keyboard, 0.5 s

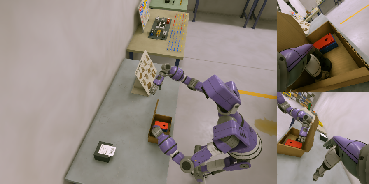R 181 1199 1217, -16 96 -22, -57 -27 -77, 96, tips 15 -12 123, 21 106 124, 4 106 126, -13 107 121. L 178 1405 908, -4 100 1, -7 1 -100, 46, tips 14 -17 124, 21 -79 125, 4 -77 125, -13 -72 121. Base. Camera 2202, 1 71 71, 100 -2 0

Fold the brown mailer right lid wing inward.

R> d3 r45 s31 k4 q5 j2 L> x15
